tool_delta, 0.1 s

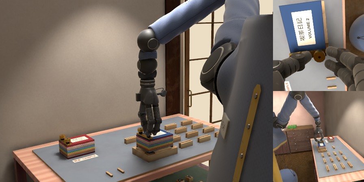R 38 415 1282, 0 100 0, 40 0 -92, 28, tips 0 -26 177, 15 24 178, -15 24 178. Base. Camera 552, 0 20 98, 100 2 0

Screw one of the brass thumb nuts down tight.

R499500500500499451500t500500500i500501500m500499500 B500500500
